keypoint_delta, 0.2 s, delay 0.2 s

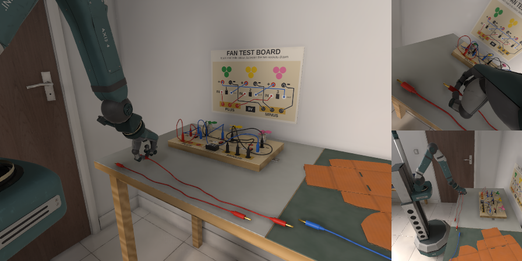R -176 328 715, -14 98 10, 61 0 79, 0, tips 18 36 106, 20 55 108, 6 44 63. Base. Camera 364, -1 31 95, 100 3 0

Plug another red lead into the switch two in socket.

R490461501523503497519500500t503513493i501488493 B500500500
